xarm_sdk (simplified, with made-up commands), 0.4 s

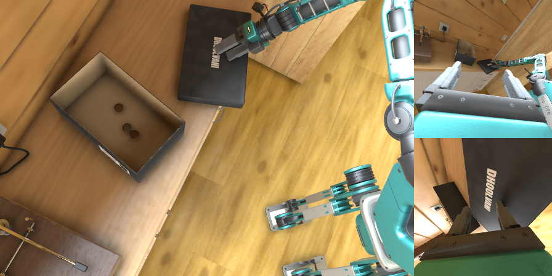R 328 -607 73, 77 0 -64, -64 0 -77, 58. L 374 101 394, 29 -94 -18, -88 -33 34, 94. Camera 630 -66 1120, -17 -27 -95, -96 24 10
right.set_servo_cartesian([328.0, -607.1, 72.7, -129.7, 0.1, -89.9])
right.set_gripper_position(524)
left.set_servo_cartesian([373.9, 101.0, 393.6, 117.8, -67.7, -8.9])
left.set_gripper_position(850)

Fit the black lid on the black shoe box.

right.set_servo_cartesian([322.0, -604.5, 85.4, -128.7, 0.0, -90.9])
right.set_gripper_position(529)
left.set_servo_cartesian([374.1, 100.7, 393.6, 117.9, -67.7, -9.0])
